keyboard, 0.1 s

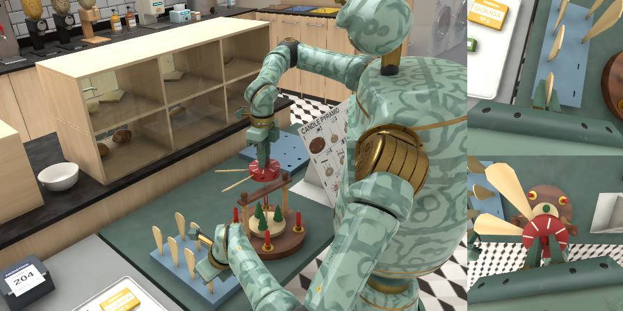R 47 585 1027, 0 100 0, 51 0 86, 17. L -123 774 769, -35 87 36, 71 0 71, 2. Base. Camera 853, -3 48 88, 100 7 0

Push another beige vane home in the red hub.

R> e3 x17 L> r13 x2
